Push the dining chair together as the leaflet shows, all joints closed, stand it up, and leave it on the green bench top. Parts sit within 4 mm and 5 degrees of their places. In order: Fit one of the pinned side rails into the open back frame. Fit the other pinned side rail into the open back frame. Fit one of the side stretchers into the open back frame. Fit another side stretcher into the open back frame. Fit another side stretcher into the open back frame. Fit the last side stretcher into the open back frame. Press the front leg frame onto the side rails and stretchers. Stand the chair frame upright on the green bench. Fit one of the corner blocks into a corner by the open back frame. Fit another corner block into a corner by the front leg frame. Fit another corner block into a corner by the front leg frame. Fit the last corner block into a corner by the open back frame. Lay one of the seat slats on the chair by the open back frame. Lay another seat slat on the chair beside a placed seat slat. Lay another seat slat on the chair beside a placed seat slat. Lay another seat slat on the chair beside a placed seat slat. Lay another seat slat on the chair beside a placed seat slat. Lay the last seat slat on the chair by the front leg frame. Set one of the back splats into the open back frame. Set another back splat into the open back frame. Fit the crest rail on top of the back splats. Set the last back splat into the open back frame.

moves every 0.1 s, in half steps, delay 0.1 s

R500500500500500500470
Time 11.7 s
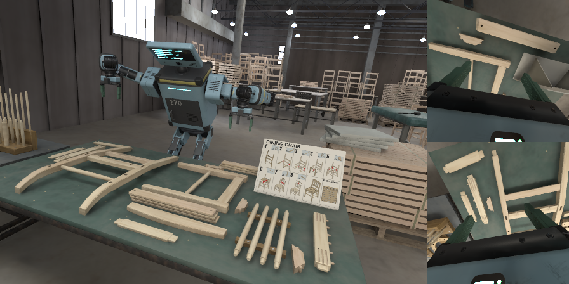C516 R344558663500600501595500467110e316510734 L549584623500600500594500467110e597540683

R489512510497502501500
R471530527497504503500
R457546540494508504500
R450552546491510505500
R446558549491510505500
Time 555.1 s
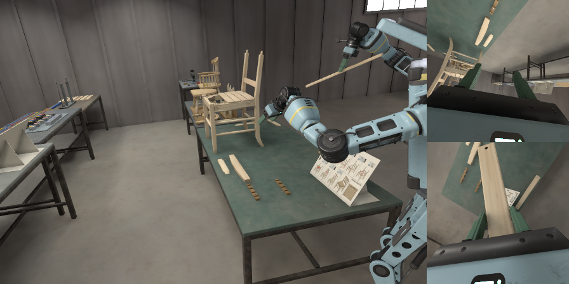C521 R673553637476596517558500581051e749544638 L553597568463570561414500448070e595592469

B491504503
B484512502
B477522499
B472527499
B469530500
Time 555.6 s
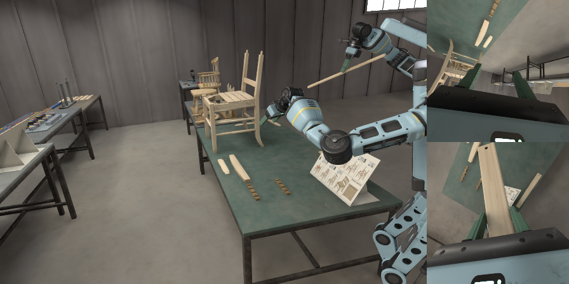C521 R675553629476596517558500582051e752544627 L556597559463570561414499448070e598592457

B470529500
B475523500
B483516499
B492508500
hold
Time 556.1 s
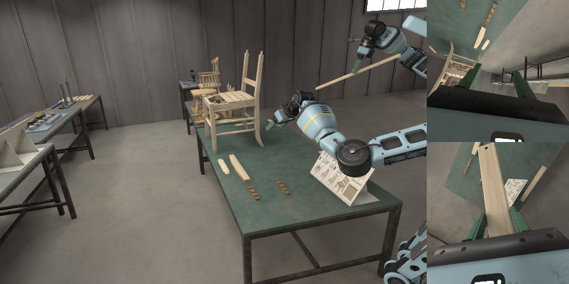C521 R679553609476595518558499581051e755544611 L559596540463569561414500448070e601592441

hold
hold
hold
hold
hold
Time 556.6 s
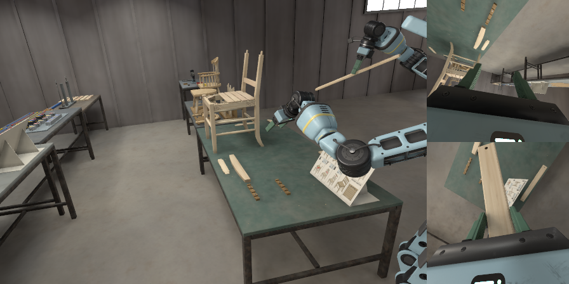C521 R678553610476596517558500582051e755544611 L559597541463570561414500448070e601592441

hold
hold
hold
R498498501506500508500 L496504466499496498512
R495496503513500518500 L492510433499490496500
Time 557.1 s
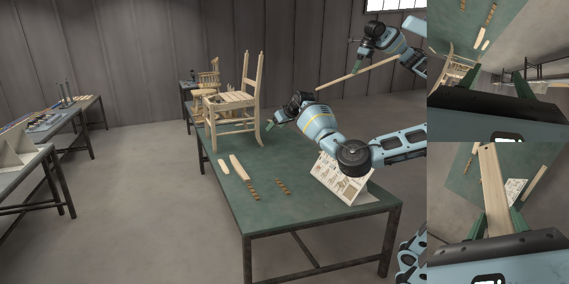C521 R678553610476595518558500582051e755544611 L559597540463570561414500448070e601593439

R494494502517500525500 L488516410498484494500
R496494501518500526500 L489516405500480493500
R495496503518500526500 L488518399499478491500
R493494505518500529500 L486522397497478492500
R492494506518500529500 L484522394497476492500
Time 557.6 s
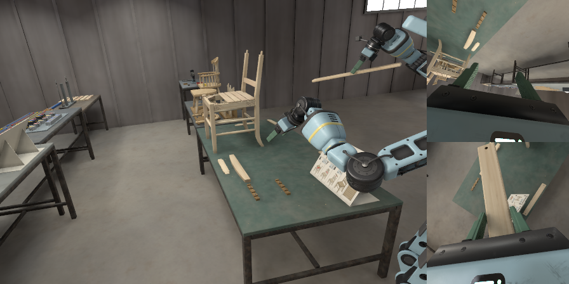C521 R677552611455583533558500581051e766548611 L556601515457573553425504434082e602597419

R493494505520500528500 L485522388496476491500
R494492502520500528500 L484522387498476490500
R496492501518500526500 L485522388497476492500
R497492502517500525500 L485524388497476492500e524482412
R498494501515498521500 L485524388497476492500
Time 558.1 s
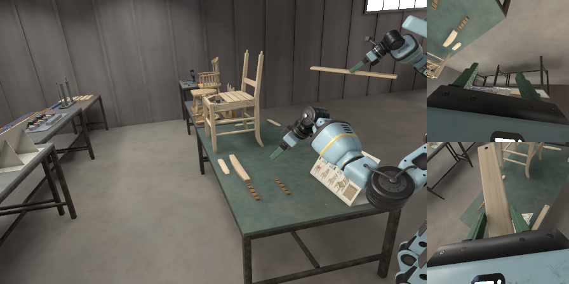C521 R675550612436562546558500581051e776553609 L552607486452577542441507419082e607595396

L485524388497476492500
R500498500502500503500 L487524387497478492500
L487524387497478492500
L487526387497476492500
R500498500 L487526387497476492500
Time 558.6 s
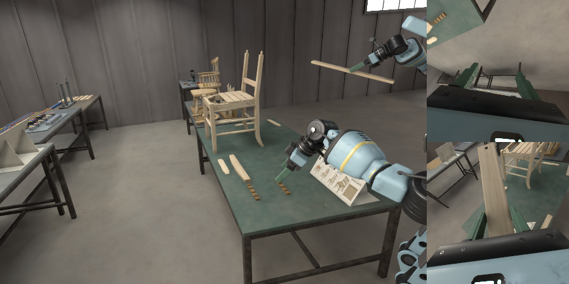C521 R675550613431554548558500582051e778554608 L548613455450582529461509409082e617585374

L487526387497476492500
L490526388497478492500
L489526390495478493500e525358466
L489524390495476493500e521364488
L491524386498476494500e521400495
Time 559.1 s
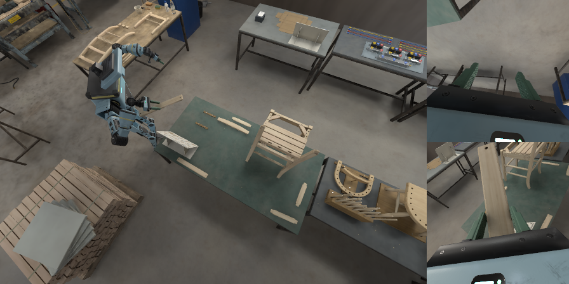C566 R375772461582554518522500402051e303776388 L324843683545586526440508579082e224776666

R500500500500500498500 L422526583497476505500e484436488
L420528582498476508500e492456490
L420532580498476508500
L423528579496476507500
L423526577496476507500
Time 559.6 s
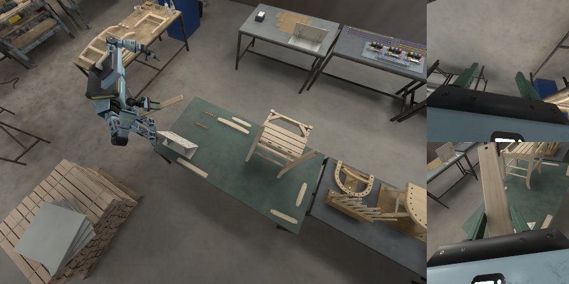C566 R376772461582554518522500402051e302776387 L303850705533589532423506564082e222765664

L420530574498474508500
L420532574499474506500
L422530573499474506500
L423530567499476506500
L427528561497476505500
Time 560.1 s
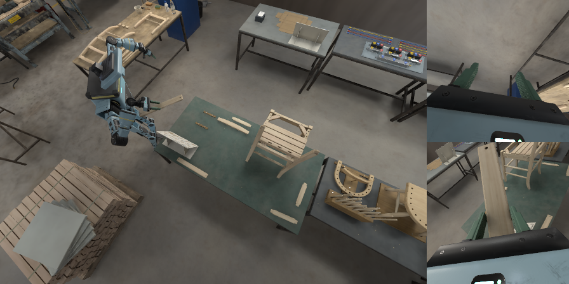C566 R375772461582554518522500402051e302776387 L283858725520591536410503543082e221768664

L434526557497480505500
L444522549499486504500
L467514527502492502500
L488504509
R500500500
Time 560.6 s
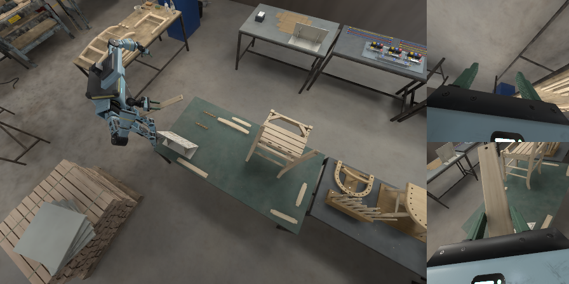C566 R375772461582554518522500402051e302776387 L269864737512592537405500531082e221773665

hold
L500500500
hold
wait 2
L500498500
hold
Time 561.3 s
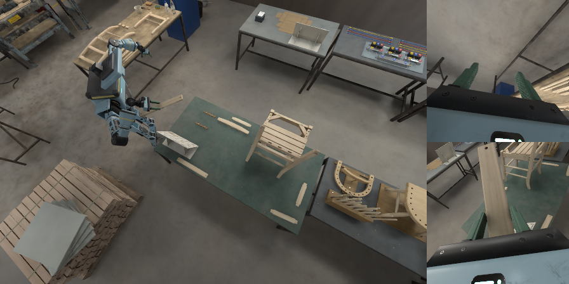C566 R375772461582554518522500402051e303776387 L269863737512592537405500531082e221773665

hold
hold
B500499498
B499497491
B497494480
B495491469
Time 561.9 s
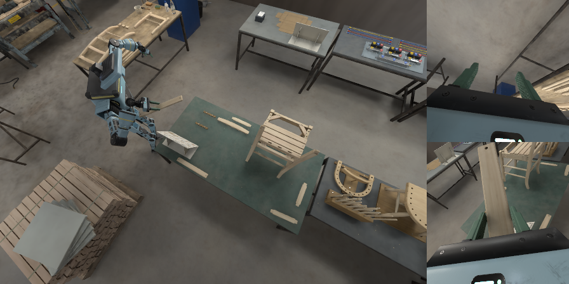C566 R374772457583554516519500402051e299776385 L275863735513592537406500534082e225773665

B493488460
B492486451
B490484442
B489482436
B488480429
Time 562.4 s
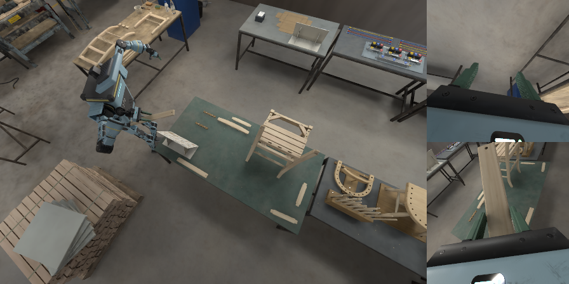C566 R356772425584554500500500400051e268776369 L312863718520592534414500551082e249773658

B487479425
B487478422
B486477420
B486477418
L498500500 B486477420
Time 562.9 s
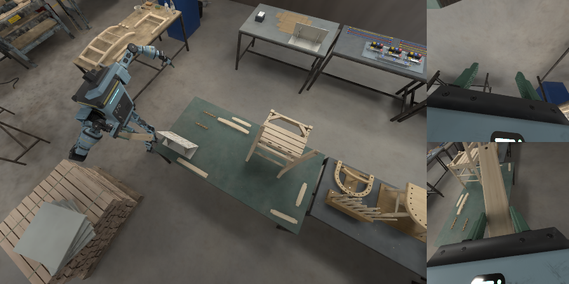C566 R317772385581554476471500404051e217776357 L361863677529592527432500574082e283773638

B487478422
B487479426
B488480430
B489482437
B491484445
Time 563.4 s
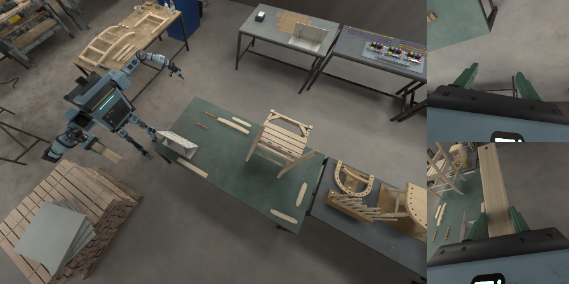C566 R273772359571554455446500416051e169776359 L393863629535592518455500589082e308773613

B492486453
B494489461
B496492471
B497495482
B499498492
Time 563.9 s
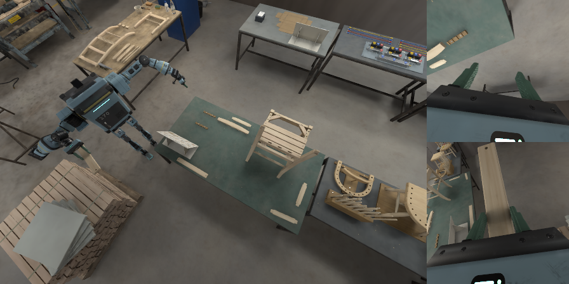C566 R249772351565554446436500423051e146776365 L404863603537592513467500594082e318773598

B501499494
B504497487
B507494475
B510491464
B512489455
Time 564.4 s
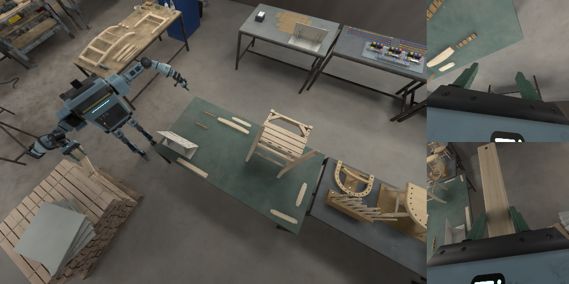C566 R240772347561554441430500428051e138776367 L412863587538592510474500596082e326773587

B514487446
B516485438
B518483431
B520481427
B520481423
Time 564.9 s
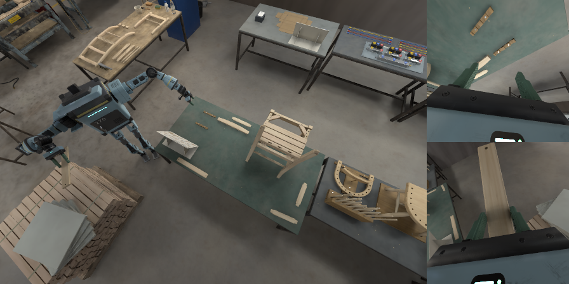C566 R207772333545554429416500446051e112776377 L430863527539592501497500600082e346773548

B521480420
B521480420
B520480421
B520481422
B519482426
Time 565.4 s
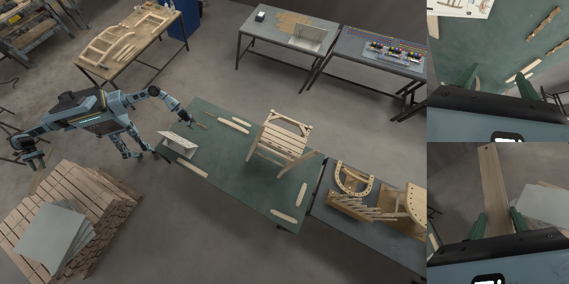C566 R161772329522554419403500474051e084776398 L432863448538592490527500596082e358773492

B518483432
B516485439
B514487446
B512489455
B510492464
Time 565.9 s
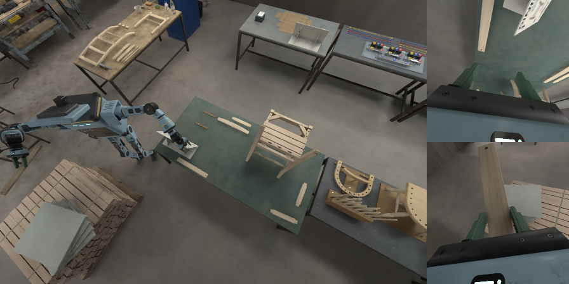C566 R128772334504554416400500496051e068776419 L418863391535592482547500588082e356773451

B507495475
B504497485
hold
hold
hold
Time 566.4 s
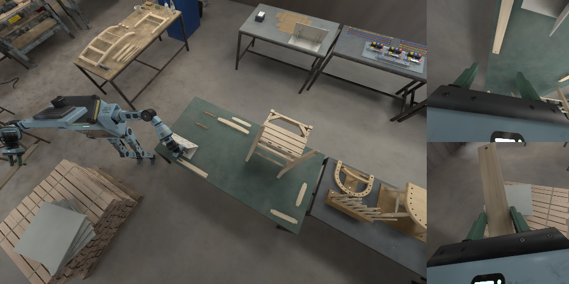C566 R121772336500554416400500501051e065776424 L414863379534592480551500586082e354773441

hold
hold
hold
hold
hold
R500504500 L500504500
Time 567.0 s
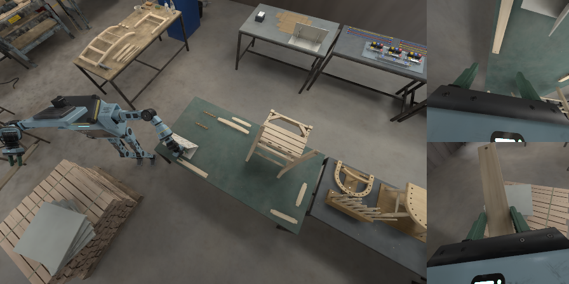C566 R121772336500554416400500501051e065776424 L414863379534592480551500586082e354773441

R501518496502500500500e500518490 L500516502502500500500e500506492
R500536492504500501500e499540477 L499530504504500501500e498512483
R500550492e498556473 L499544504504500501500e498518475
R498552498e496562481 L500552502e498526473
R500546502498500500500e494558488 L502548500e497528479
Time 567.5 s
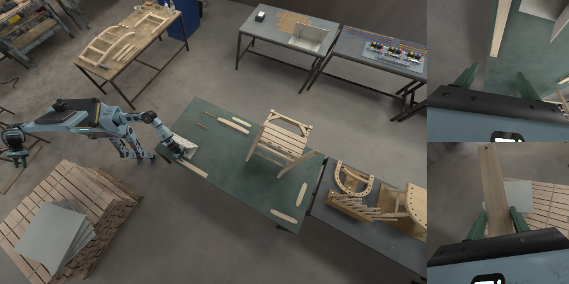C566 R121783335499556417400500501051e065787420 L414873379534593482551498586082e354777437

R501546504e497558487 L500548500e496532481
R501538504e497556485 L500540498e496528483
R500538502e499554487 L500540498e497532487
R500538502498500500500e498552489 L500540500e498534491
R500532502e499548487 L500536498e497532493
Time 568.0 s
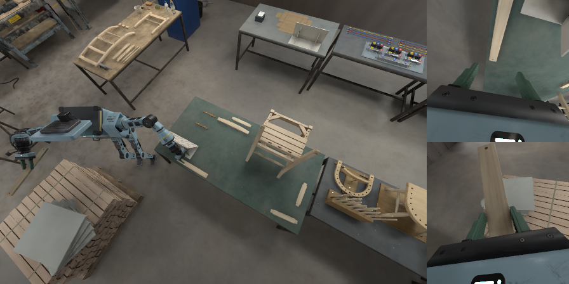C566 R121795335500555417400500501051e064802417 L414885379533592482551498586082e353786432

R502532502e501546488 L500534498498500500500e497532493
R502534502e501546488 L500536498e497534495
R500536502498500500500e500550490 L500540500e499538496
R500532502e500548490 L500536498e498536498
R500534502e500544490 L500536498498500500500e498536500
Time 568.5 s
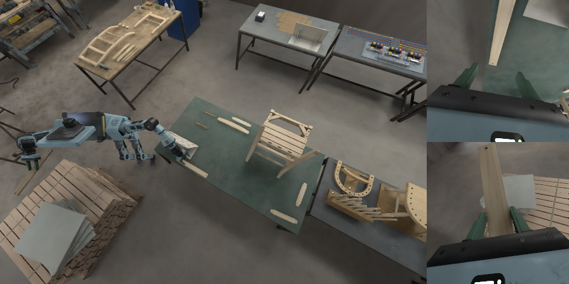C566 R121804336500555416400500501051e064815414 L414895379534592481551499586082e352796431

R502528502498500502500e502548482 L500532498e498534502
R500516502e503544476 L500520498498500500500e497526505
R500504502498500500500e503522486
hold
L500500500
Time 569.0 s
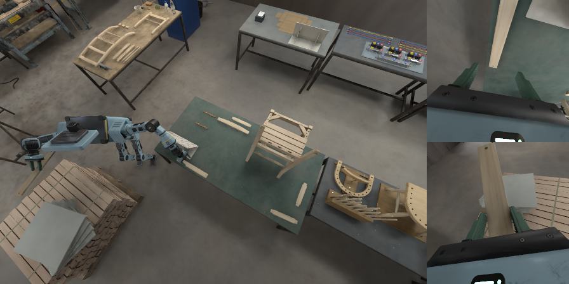C566 R121808336500554416400500501051e064823410 L414899379534592480551500586082e352801432

hold
hold
R500500500 L478482499
L457462498
L445446498500502500500
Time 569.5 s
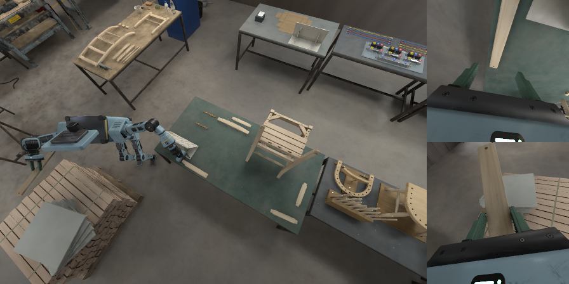C566 R121808336500554416400500501051e064823410 L409895378534592480551500586082e350795432

L444448493500504502500
L460466485497508503500
L483494478497510505500
L513536480499508504500
L538570488
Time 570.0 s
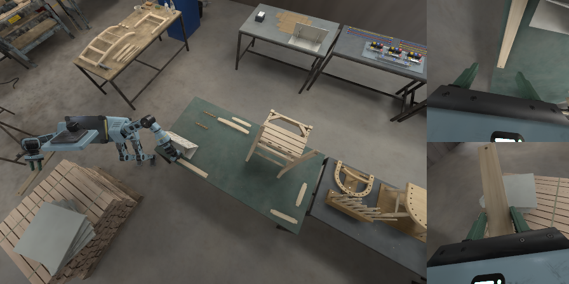C566 R121808336500554416400500500051e064823410 L402890375531592477557502582082e348791434

L546590496
L543590500500498500500
L534590506500496498500
L526590510500496498500
L520588513500496498500
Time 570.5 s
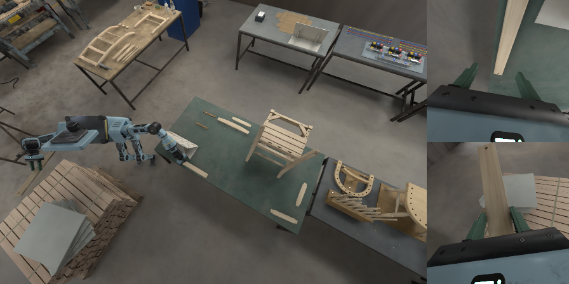C566 R121808336500554416400500500051e064823410 L412914375531592478555502583082e354813429

L513584515502494498500
L504576517
L498566516501496496500
L498540510
L499514504
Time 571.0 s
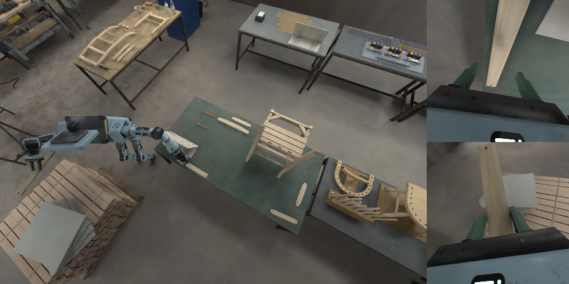C566 R121808336500554416400500500051e064823410 L413932378533592480552500585082e355827425

L500500500500500500500
hold
L500500500
hold
L502502500
L507518497
L510538494
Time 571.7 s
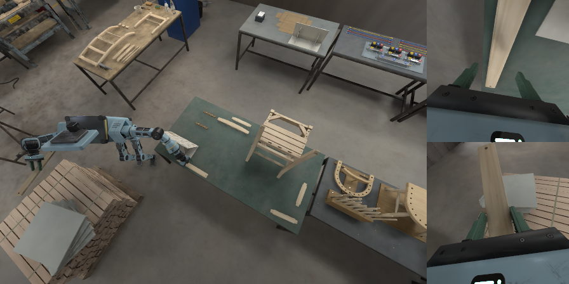C566 R121808336500554416400500500051e064823410 L414934378533592480552500585082e355829425

L512548494
L512546494498498500500
L510544494
L507542495
L507536495
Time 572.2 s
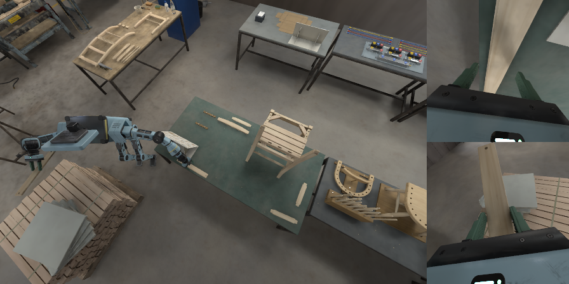C566 R121808336500554416400500500051e064823410 L416946376533592479552501586082e352844421

L505528497
L502516498
hold
hold
L500500500500500500460
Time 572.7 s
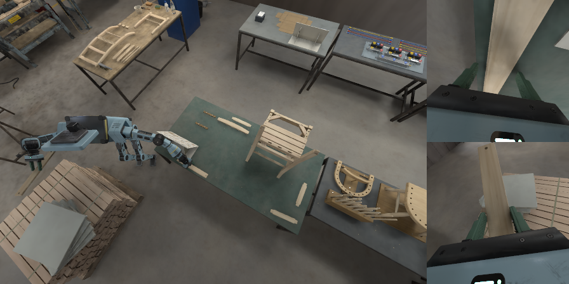C566 R121808336500554416400500501051e064823410 L417950376533592479552501586082e350849420

L500500500500500500460
L500500500500500500460
L500500500500500500460
L500500500500500500460
L500500500500500500490
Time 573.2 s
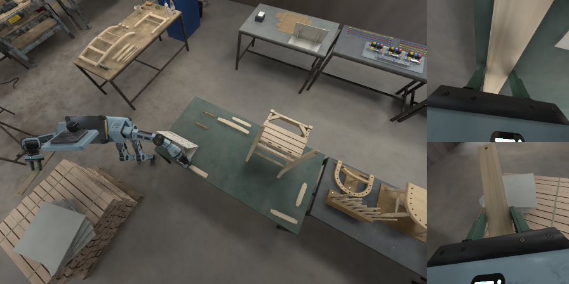C566 R121808336500554416400500500051e064823410 L417950376533592479552501586052e350849420

L500500500500500500490
L500500500500500500490
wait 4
R495468497500496498500 L502478500
R490438491503492495500 L502452500
R495418487506488491500 L502428500
R507416479507484489500 L496420499
R536424469507480489500e537462420 L488412497
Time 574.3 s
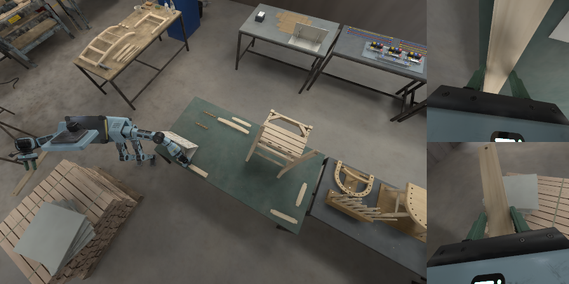C566 R120795334508557418400505493051e069821397 L417939376534592479552500586052e354835423

R564438463508478492500e540448431 L473408494e508444512
R583462459508478494500 L456408488
R596486456507480495500e550470433 L432402483e497406551
R601506453506482499500e551482436 L411394484e490372518
R598514459504484501500 L408406479500500498500
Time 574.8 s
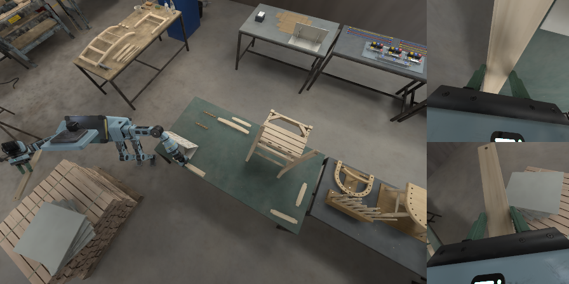C566 R140784323527562427404513475051e082811378 L407916373534592479551501586052e354812431

R600524457503486503500 L399422467
R596532456503488505500 L401428465
R594536456503488505500 L408440473
R593536460503488507500 L408442473
R590540457502490509500 L404444472
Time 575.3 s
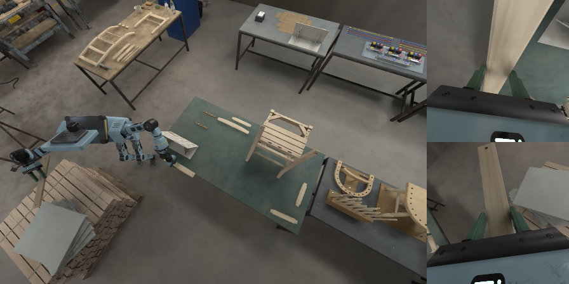C566 R166792311533566433407510464051e098811363 L382898367534592480551500586052e349793431

R587540452500490510500 L402446470
R583542451499490512500 L402448470
R577542450499490512500 L402450472
R568542446498492516500 L404452472
R555538441496492520500 L404452472
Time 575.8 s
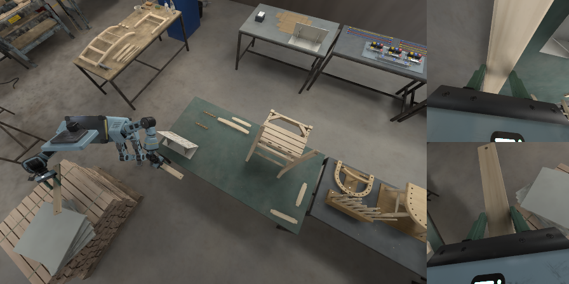C566 R188804298532571437410500455051e115812353 L356884359534592480552500586052e347788432

R533528438493494521500 L402452472
R510516439492496519500 L402454472
R497506460495498511500 L406456472
R495498487497500503500 L414460474e510530457
L421462478e501516449
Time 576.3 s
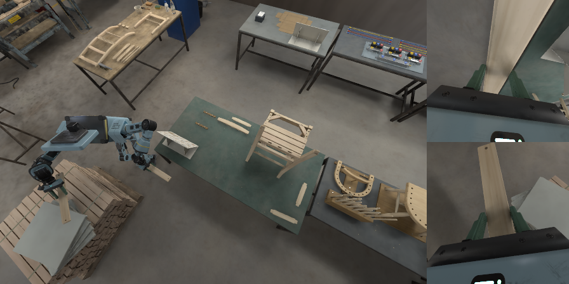C566 R194810285524572435414485452051e123810351 L331872352534592480552500586052e350794423

R498498502 L425462479e488486444
L424458474498500502500e469450438
L416456473
L412454472
L414454474
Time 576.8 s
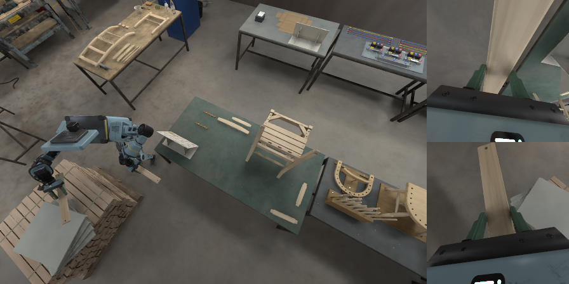C566 R194810285524572435413485452051e123810351 L309861346534592480551500586052e340782407

L421454476
L433458479
L458474484
L485490495
hold
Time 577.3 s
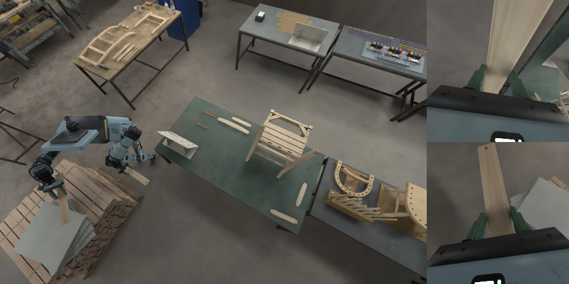C566 R194810285524572435413485452051e123810351 L293853342534592480552500586052e329771398

L502498500
hold
hold
R500494500 L500496500
R500484502e502486502 L500486500e495482505
R501468504e503474505 L500470500498500500500e488460508
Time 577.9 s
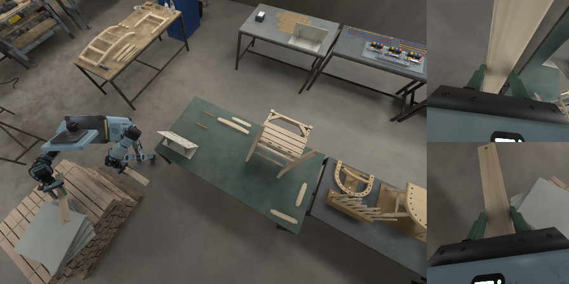C566 R194809285524572435413485452051e123809351 L293852342533592479552500586052e329770399

R499454504498500500500e505462505 L500456500e486444509
R500446502e506456508 L500448500e487440511
R500440502498500500500e508450508 L500442500498500500500e486440515
R500446502e506452510 L500448502e489444514
R500454502e504456509 L500456502e490448508
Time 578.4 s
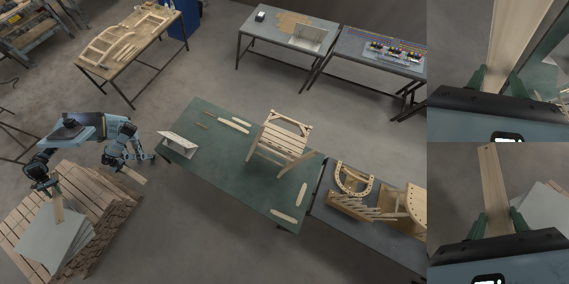C566 R194795286524571434413485452051e125797353 L293839342533592478552502586052e326755402

R500456502498500500500e504456511 L500458500e490450506
R500460502e504458511 L500460500e490450506
R500458502e505456513 L500458500e490450506
R500456502e507454516 L500456502498500500500e490448508
R502454502e508450518 L500456502e488446509
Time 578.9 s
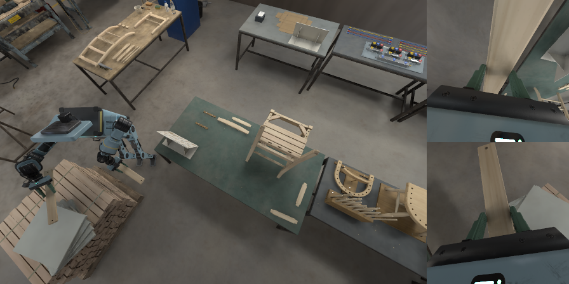C566 R194783286524571433413484452051e126785356 L293827342534591478552502586052e323741404

R502456502e508452520 L500458502e486448509
R500462502500500502500e508458520 L500462502e486452507
R498468500e509462523 L500466500e486456507
R498476498500500500500e513466525 L500472500502500500500e483460502
R499488494502500498500e516470528 L500482500e480464499
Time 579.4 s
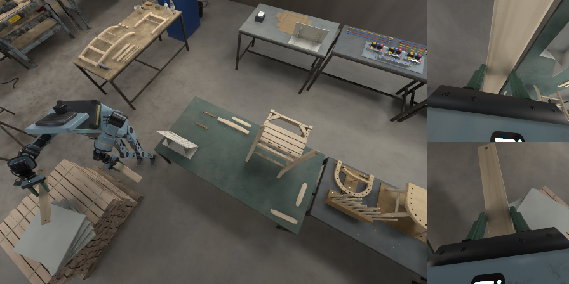C566 R194773286523571433414484452051e129774362 L293817342534591477552502586052e319729406

R500504492e514488518 L500496498504502501500e485480495
R499516494504500501500 L500508498e494500490
R499516496
L498492500498500500500
L500488502
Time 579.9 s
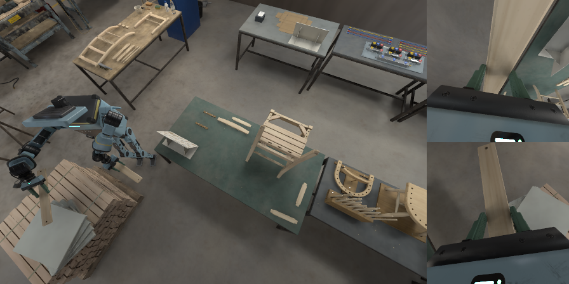C566 R194775284524573436414485452051e131773364 L293817341533592479552500585052e317727404

hold
L500498500 B499500500
B496501499
B493503499
B489505498
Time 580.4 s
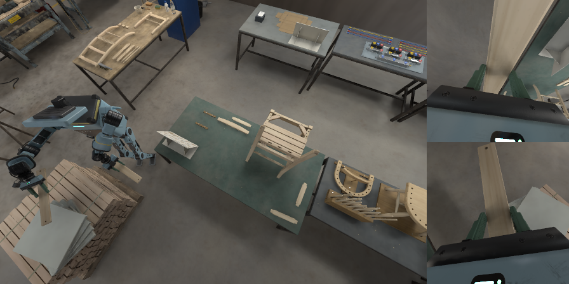C566 R194774285524573435414485452051e131773366 L293817342533592479552500585052e317727406

B485506497
B481507497
B478509496
B475510495
B471511495
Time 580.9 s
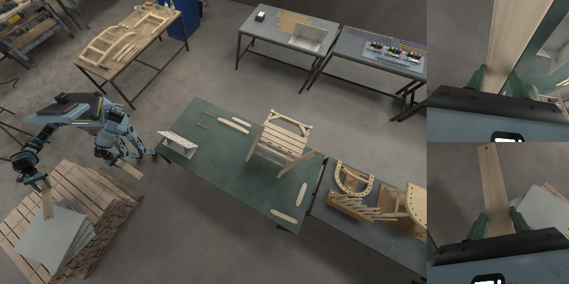C566 R196774295523572435413485453051e134773378 L296817351533592479553500585052e321727415

B467513495
B464514494
B461516493
B459517492
B456518492
